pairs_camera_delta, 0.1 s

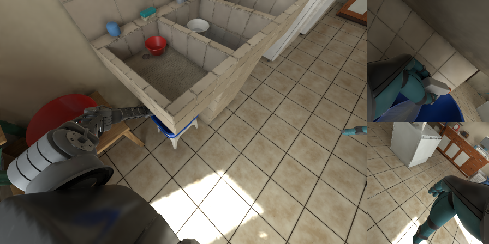R 470 49 301, -2 36 93, 90 41 -14, 96, tips 15 -12 123, 21 106 124, 4 106 125, -13 107 122. L -44 -130 927, 96 24 17, -16 92 -37, 22, tips 15 -24 125, 23 -62 126, 6 -61 126, -10 -41 67. Base. Head 45 66. Camera 1293, 0 -41 -91

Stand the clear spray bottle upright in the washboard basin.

R: position x=+0 y=+0 z=+0 | L: position x=+0 y=+0 z=+0 grip=-17 thumb thumb_x=+2 thumb_y=-24 thumb_z=-7 index index_x=-1 index_y=+9 index_z=-3 middle middle_x=+0 middle_y=+8 middle_z=-5 ring ring_x=+0 ring_y=+0 ring_z=-2 | base forward=+0 left=+0 turn_left=+0.0 | head pan=-0.1 tilt=-0.1
